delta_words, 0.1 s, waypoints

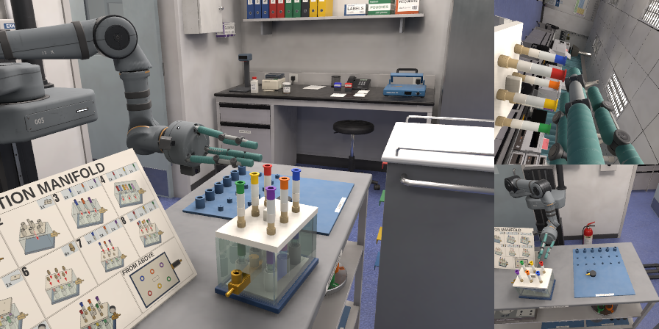R 1 262 858, 87 3 -50, 44 -52 73, 28. Base. Camera 509, -1 31 95, 100 3 0

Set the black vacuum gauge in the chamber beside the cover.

R near 1 tipaway 0 B499526500
